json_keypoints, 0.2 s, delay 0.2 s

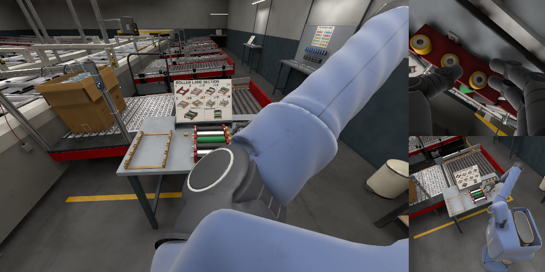R 97 -893 56, 76 9 -64, -47 76 -45, 41, tips 0 -34 177, 15 29 178, -15 30 178. Base. Head -74 37. Camera 73 -94 654, 22 -77 -60, -96 -28 0
{"arm": {"points": [5.3, -904.6, 133.0, 111.3, -916.2, 70.2, 82.7, -870.4, 42.7], "thumb": [0.0, -33.8, 176.8], "index": [15.2, 28.9, 178.3], "middle": [-15.2, 29.6, 178.1]}, "base": [0.0, 0.0, 0.000], "head": [-1.288, 0.640]}

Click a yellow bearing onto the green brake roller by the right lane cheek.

{"arm": {"points": [7.3, -900.7, 133.2, 111.9, -932.8, 76.0, 96.3, -883.7, 49.3], "thumb": [0.0, -30.8, 176.8], "index": [15.2, 28.3, 177.7], "middle": [-15.2, 29.3, 177.6]}, "base": [0.0, 0.0, 0.001], "head": [-1.287, 0.640]}
